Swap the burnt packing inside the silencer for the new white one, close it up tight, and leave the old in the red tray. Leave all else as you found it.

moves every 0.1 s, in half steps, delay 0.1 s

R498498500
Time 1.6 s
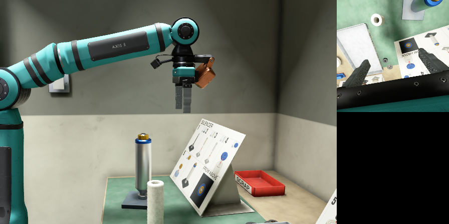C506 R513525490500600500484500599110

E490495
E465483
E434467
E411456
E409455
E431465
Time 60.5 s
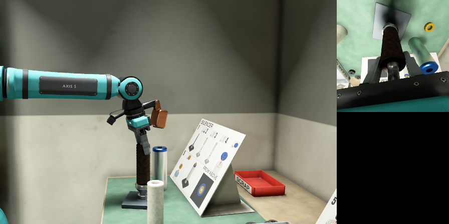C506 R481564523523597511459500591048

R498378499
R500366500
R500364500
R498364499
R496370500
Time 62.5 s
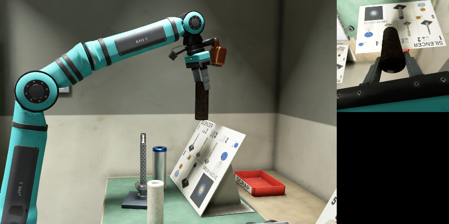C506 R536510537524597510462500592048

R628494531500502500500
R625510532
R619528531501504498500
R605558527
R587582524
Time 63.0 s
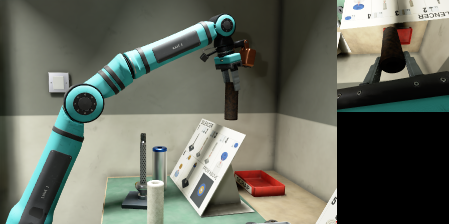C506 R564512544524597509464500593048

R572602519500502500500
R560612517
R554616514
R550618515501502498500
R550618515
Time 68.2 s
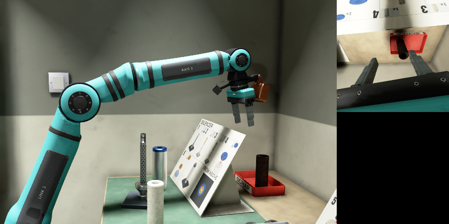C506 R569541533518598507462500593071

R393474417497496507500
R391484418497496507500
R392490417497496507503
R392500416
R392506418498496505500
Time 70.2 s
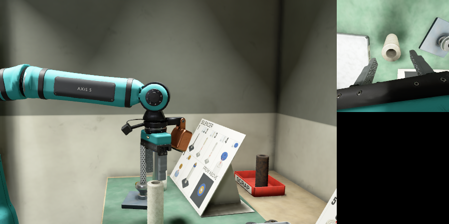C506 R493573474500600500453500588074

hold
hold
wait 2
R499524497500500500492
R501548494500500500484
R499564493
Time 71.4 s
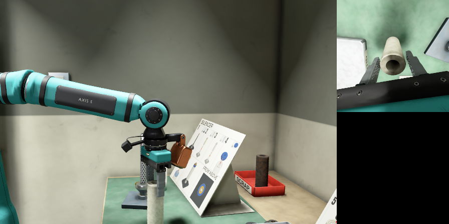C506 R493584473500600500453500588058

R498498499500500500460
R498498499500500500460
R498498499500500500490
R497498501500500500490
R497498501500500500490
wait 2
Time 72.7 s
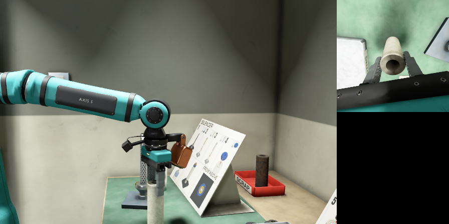C506 R493584473500600500453500588048

R490404522500494500500
R486390538500494500500
R480384555500492500500
R477384563500492500500
R476388567500492500500
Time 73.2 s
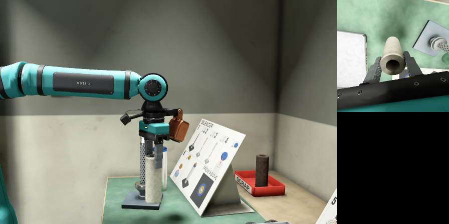C506 R490563480500600500448500586048

R476390570500492500500
R476392572502492501500
R477392573502492501500
R478392577502492501500
R479394577502492501500
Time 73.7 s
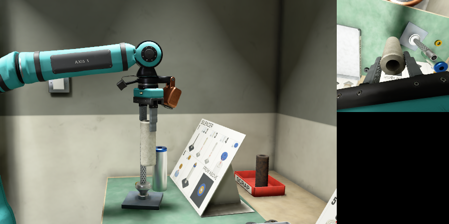C506 R485539496500600500443501582048

R477398584502494501500
R477406587502494501500
R478424591502494501500
R480448587502492501500
R486482567
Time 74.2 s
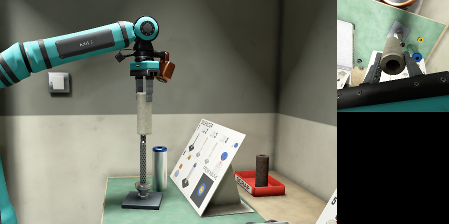C506 R481519515500600500439500579048

R489508543500496500500
R496516517
R498510506
hold
hold
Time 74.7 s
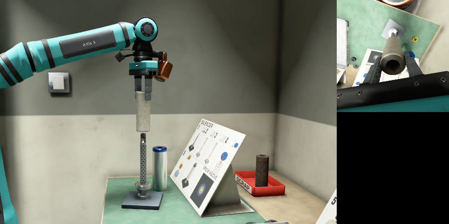C506 R480519522500600500437500578048

hold
R498512499
R498530499
R498550499
R497564500
R497574500
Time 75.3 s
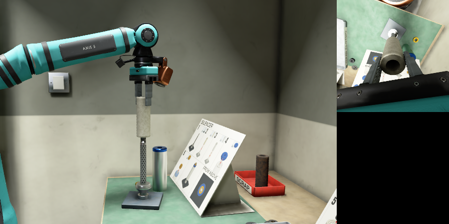C506 R480525522500600500437500578048

R497584500
R498596499
R498606499
R498614499
R497612500
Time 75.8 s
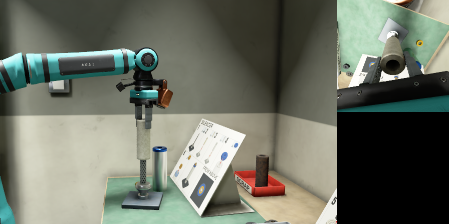C506 R480547522500600500437500578048

R497598500
R497578500
R498554499
R498536499
R498518499
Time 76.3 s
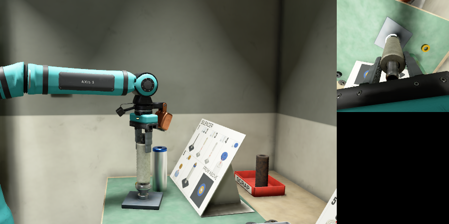C506 R480566522500600500437500578048

hold
hold
R497504500500500500523
hold
hold
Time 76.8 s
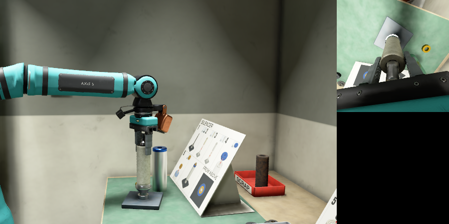C506 R480567522500600500437500578061

R498496499
R498490499
R498466499500498500500
R498438499500494500500
R498410499500492500500
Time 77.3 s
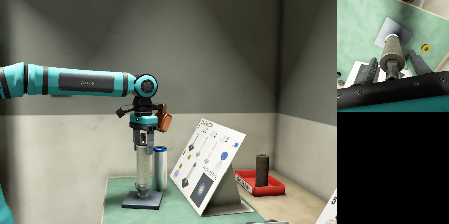C506 R480565522500600500436500577071

R500400500500492500500
R500420506500494500500
R504452514500494500504
R515490540500494500500
R527516568500492500504
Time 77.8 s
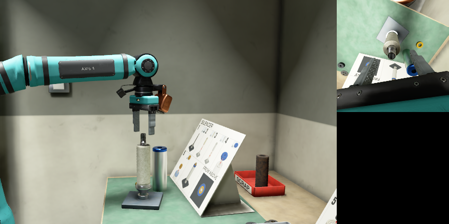C506 R480549524500600500432500574075

R538534595500490500500
R541546605500490500503
R541550604501490501500
R537554598501490501500
R534550581503490500500
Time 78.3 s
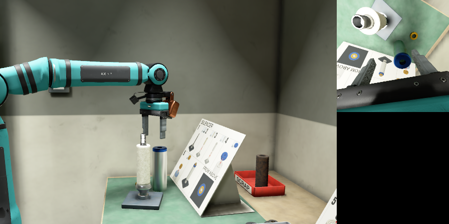C506 R489557544500600500427500569082

R525544562501492499500
R512526535
R503512513502498499503
R498500501
hold
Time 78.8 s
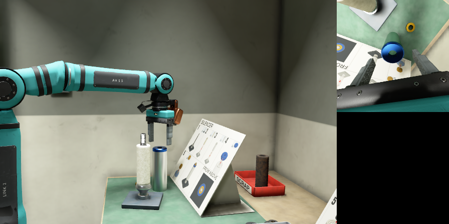C506 R493565555500600500424500565085

hold
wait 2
R499520498500500500494
R499542498500500500487
R499566498
R497570497500500500495
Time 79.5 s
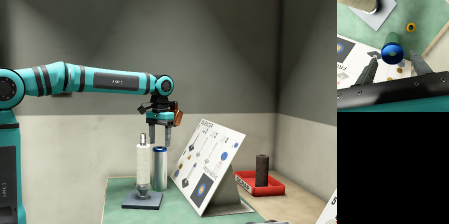C506 R493568555500600500424500565072

R497564497
R497548497
R499528498
hold
hold
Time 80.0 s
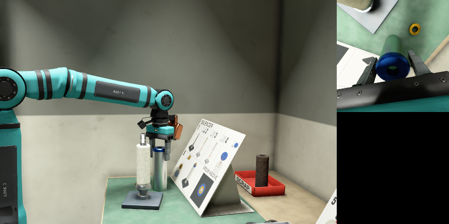C506 R493581555500600500424500565067

R499498498500500500460
R499498498500500500460
R499498498500500500460
R499498498500500500490
R499498498500500500490
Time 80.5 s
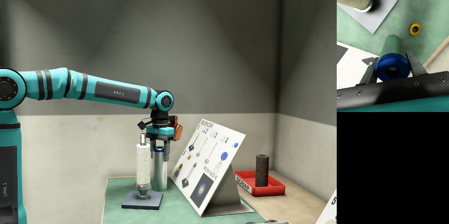C506 R493581555500600500424500565058

R499498498500500500490
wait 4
R497472497500498500500
R498444494500494500500
R497408487502490499500
R496388477502486499500
R496378467500486500500
R496376462500486500500
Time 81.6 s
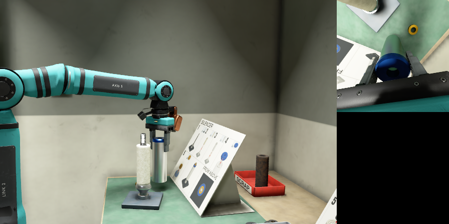C506 R493569553500600500421500561058

R495380459500486500500
R493382459500486500500
R492382455500486500500
R489384453500486500500
R485386448500486500500
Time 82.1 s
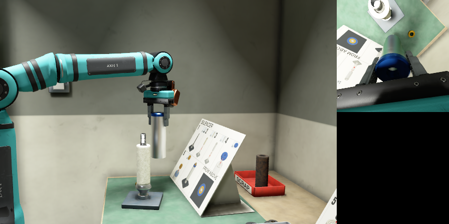C506 R492543545500600501415500552058

R480390445500486500500
R473396437497486499500
R462406432497486499500
R450430426500486500500
R446456430500488500500
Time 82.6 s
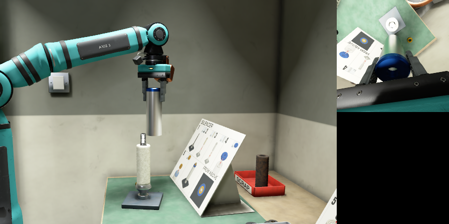C506 R487520532500600500409500542058

R458486449500490500500
R472506470
hold
R496506495
hold
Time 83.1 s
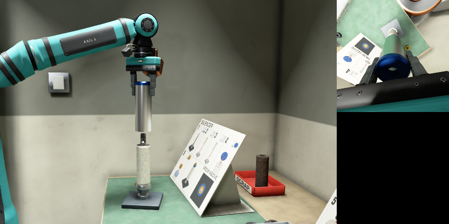C506 R480516522500600500407500536058

hold
R497520499
R497544499
R498564501
R498568501
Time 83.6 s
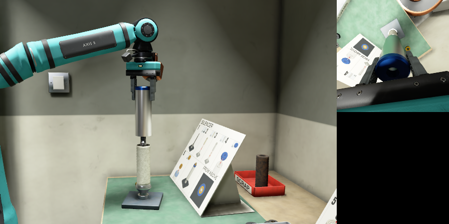C506 R480521522500600500407500536058

R498572501
R497578499
R497588499
R497596499
R497596499
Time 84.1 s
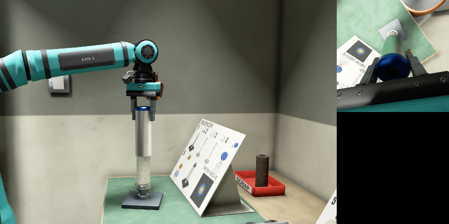C506 R480540522500600500407500536058

R497588499
R497568499
R497550499
R497538499
R497534499
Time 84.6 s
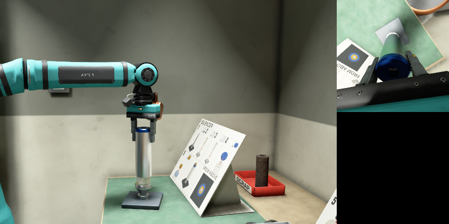C506 R480557522500600500407500536058

R497534499
R497532499
R497530499
R497524499
R497514499
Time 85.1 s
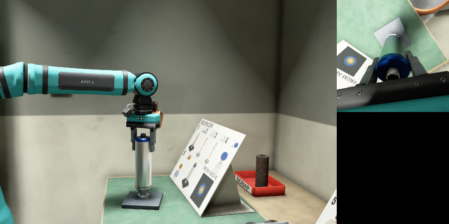C506 R479565522500600500407500536058

hold
hold
R498504501500498500522
hold
hold
hold
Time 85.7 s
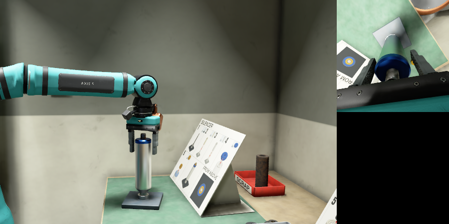C506 R479567522500600500406500535080

R499492498
R499468498500492500500
R499440498500480500500
R497412499500470500500
R498404501500468500500
